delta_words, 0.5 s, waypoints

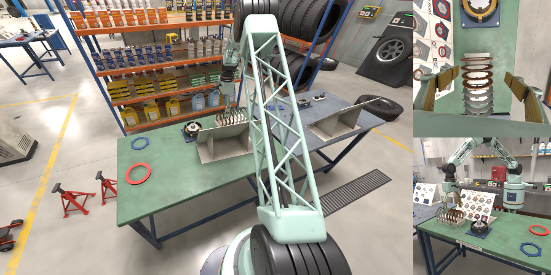R 130 689 998, -1 100 0, -21 0 98, 142. Base. Camera 1712, 0 71 71, 100 0 0

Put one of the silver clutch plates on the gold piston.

R right 0 tipright 1 B500438500
